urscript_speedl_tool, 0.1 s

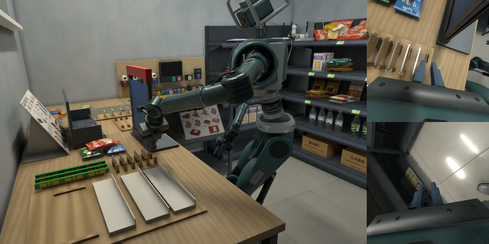R 200 717 1635, -47 84 27, 86 50 -5, 17. L -147 390 1013, -21 85 48, 86 -7 50, 15. Base. Camera 1274, -1 28 96, 100 4 0

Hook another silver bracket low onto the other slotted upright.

speedl(in_tool([0.000, 0.000, 0.000, 0.00, 0.00, 0.00]), a=5) # right
rq_move(215) # right
speedl(in_tool([-0.031, -0.078, 0.002, 0.08, 0.11, 0.23]), a=5) # left
rq_move(219) # left
set_base([0.000, 0.000, 0.00])
